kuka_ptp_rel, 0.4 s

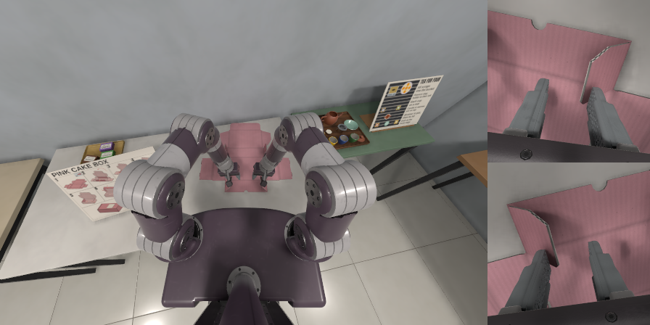R joints -12 23 64 81 55 12 -41, 376 -79 69, 5 19 -98, 1 98 19, 44. L joints -17 23 64 80 55 13 -37, 375 53 71, 5 -20 -98, 1 98 -20, 44. Torso joints 782. Base. Head 0 60. Camera 6 0 861, 50 0 -86, 0 -100 0

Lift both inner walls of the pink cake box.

R: PTP_REL {A1 11.21, A2 15.22, A3 -21.17, A4 3.27, A5 -23.50, A6 3.09, A7 12.29}
R: GRIP(67.9)
L: PTP_REL {A1 11.45, A2 13.71, A3 -19.20, A4 3.12, A5 -22.93, A6 2.78, A7 11.28}
L: GRIP(68.4)
